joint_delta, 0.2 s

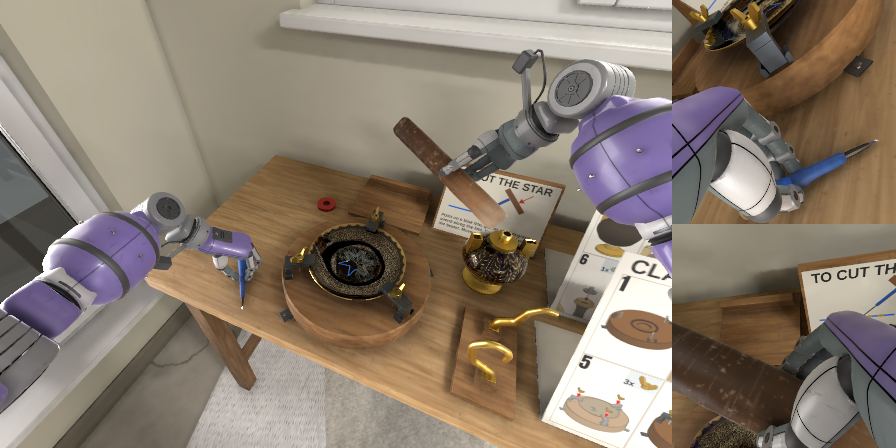R joints 76 36 -33 75 66 -85 75, 618 -189 253, -6 77 -63, 70 -42 -58, 42, tips 15 16 124, 21 73 125, 3 74 126, -11 74 121. L joints 62 36 -44 58 88 -66 -74, 541 230 17, 1 0 -100, -30 95 0, 11, tips 16 -33 124, 24 -57 126, 6 -59 125, -10 -43 56. Torso joints 485. Base. Head 2 45. Camera 140 3 580, 71 3 -70, 4 -100 0

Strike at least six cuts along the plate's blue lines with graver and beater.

R500501500501500499501485t503542486i500476493m501485495r501494499 L500500500500500500500489t500492498i500504499m500504498r500500500 B500500500
